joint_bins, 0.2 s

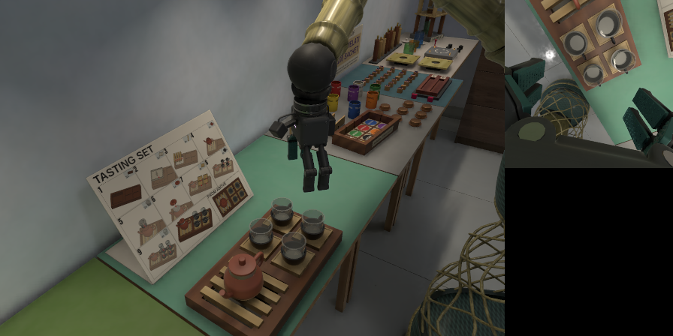R joints 128 8 59 97 -52 -67 51, 676 145 1001, 0 0 -100, 31 -95 0, 112. Torso joints 550. Camera 679 811 1460, 14 -82 -56, -99 -14 -4

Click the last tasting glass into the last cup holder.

done
